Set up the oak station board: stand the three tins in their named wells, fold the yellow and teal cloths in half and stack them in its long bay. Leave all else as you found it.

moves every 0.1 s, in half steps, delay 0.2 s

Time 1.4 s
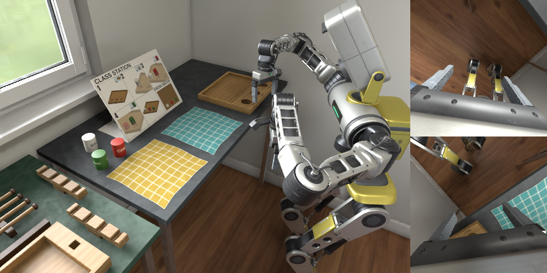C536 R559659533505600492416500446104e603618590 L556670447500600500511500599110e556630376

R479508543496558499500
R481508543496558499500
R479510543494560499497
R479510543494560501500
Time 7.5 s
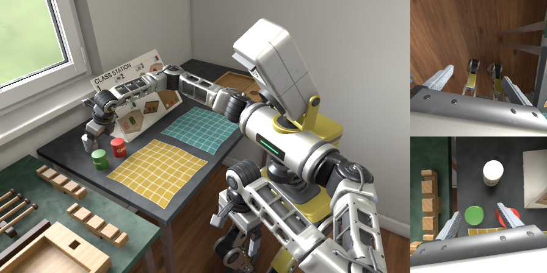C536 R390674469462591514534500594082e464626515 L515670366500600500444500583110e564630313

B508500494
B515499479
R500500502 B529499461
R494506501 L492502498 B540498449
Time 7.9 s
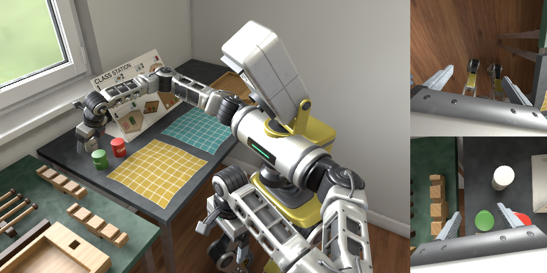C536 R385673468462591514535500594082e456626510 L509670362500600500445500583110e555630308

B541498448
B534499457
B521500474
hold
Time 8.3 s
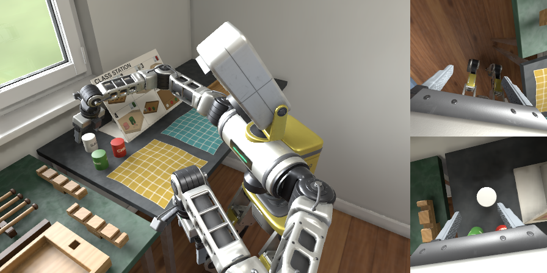C536 R378674485464591520548500587082e456626517 L485670363500600500457500591110e526630303

R503496496
R502498498 L504500501
hold
hold
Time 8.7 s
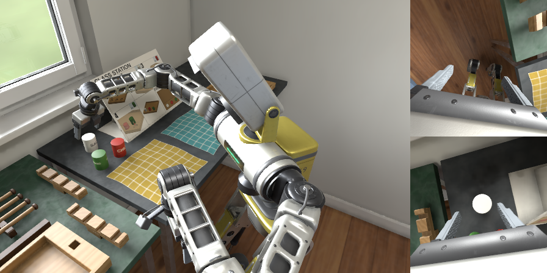C536 R377673488465591521551500586082e455626518 L481670363500600500460500592110e515630302

hold
hold
R500508502
R497520505
R493538513
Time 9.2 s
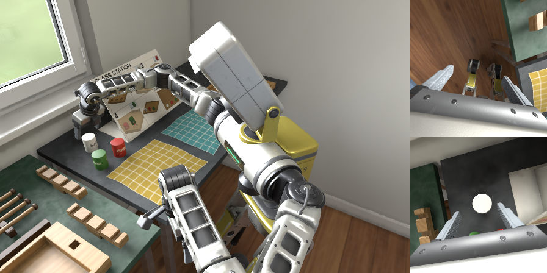C536 R377674488465591521551500586082e455626518 L481670363500600500460500592110e516630302

R490550518
R488558520500502500500
R485556515
R488542510
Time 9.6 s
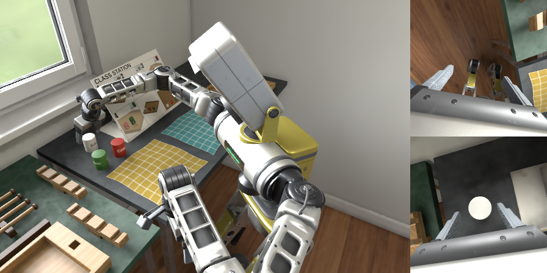C536 R375683491465591521551500586082e455629519 L480670363500600500460500592110e516630301

R492524507500500500460
R495512503500500500460
R498506502500500500460
R498504500500500500480
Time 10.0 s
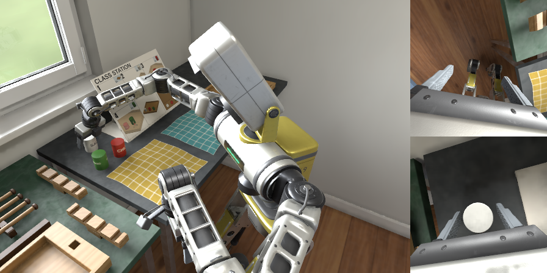C536 R373690493465591521552500586062e454631518 L480670363500600500460500592110e516630301

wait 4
R500490500
R502474500
R511444496
R524420491500502500500
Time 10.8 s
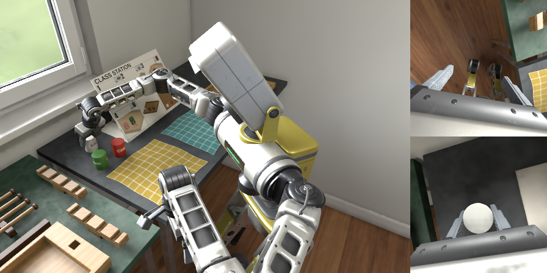C536 R373690493465591521552500586052e454631518 L480670363500600500460500592110e516630301

R548416486500504500500
R569426484500506500500
R586442498500502500500
R595458516500496500500
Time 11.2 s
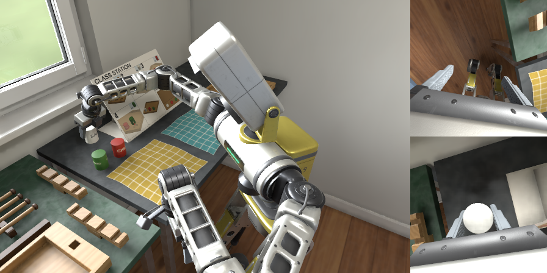C536 R378676491465591521553500585052e457629521 L480670363500600500460500592110e516630301

R596478537500490500500
R594494550500486498500
R589508562500484498500
R582518566500486498500e598568539
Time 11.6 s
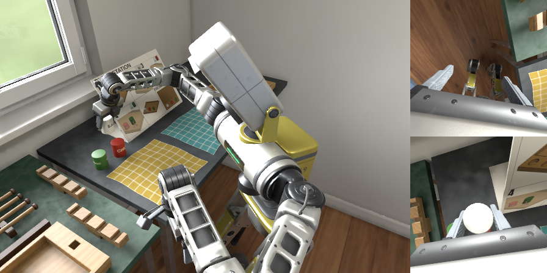C536 R398666494464591521551501586052e469633531 L480670363500600500460500592110e516630301

R574526567500486498500e593574526
R563528558500488500500e587564514
R546520544500492500500
R527512526
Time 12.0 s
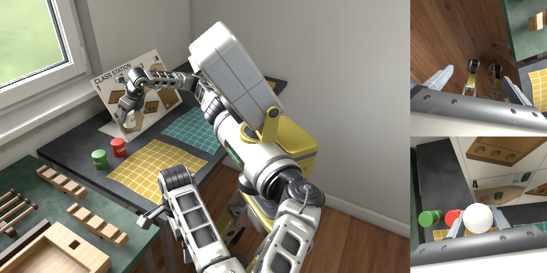C536 R416669508462591516541500591052e489646539 L481670363500600500460500592110e516630301

R512506513500498498500
hold
hold
hold
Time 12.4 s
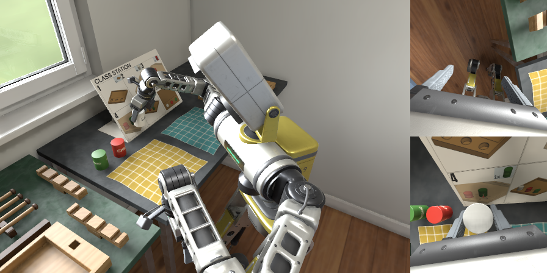C536 R423673514462591515537500593052e500653540 L480670363500600500460500592110e516630301

B500500498
B500500491
B500500481
B500500471
B500500462
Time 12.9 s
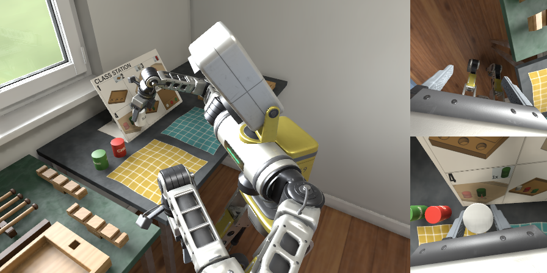C536 R424673516462591515538500593052e501653541 L480670364500600500461500592110e514630302

R502500500 L500500502 B500500453
B500500445
R502498502 B500500438
B500500432
